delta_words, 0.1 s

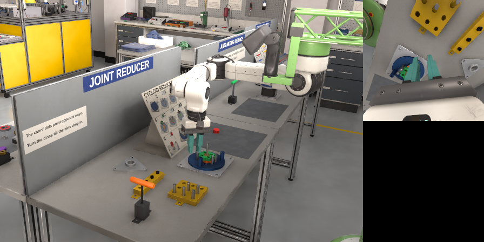R 74 597 1244, 0 100 0, -96 0 -29, 22. Base. Camera 1570, 2 36 93, 100 -4 0

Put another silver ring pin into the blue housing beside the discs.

R left 10 up 2 near 54 ccw 4 B500500500
